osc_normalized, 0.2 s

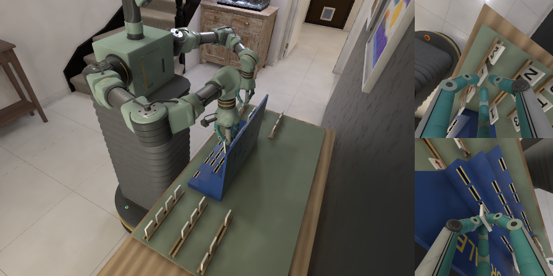R 489 -88 217, 14 -1 -99, -49 87 -7, 2, tips 0 -8 146, 11 7 147, -6 2 146. L 388 387 88, 6 0 -100, 50 86 3, 20, tips 0 18 147, 16 -9 146, -16 -9 147. Base. Camera 704 -700 804, -33 67 -67, 88 48 4

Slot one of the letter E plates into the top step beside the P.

[0.004, -0.002, -0.003, 0.000, 0.000, 0.000, 1.00, 0.000, 0.000, 0.000, 0.000, 0.000, 0.000, 0.000, 0.000, 0.000, 0.000, 0.000, 0.000, 0.000, 0.000, 0.000, 0.71, 0.000, 0.000, 0.000, 0.000, 0.000, 0.000, 0.000, 0.000, 0.000, 0.000, 0.000, 0.000]
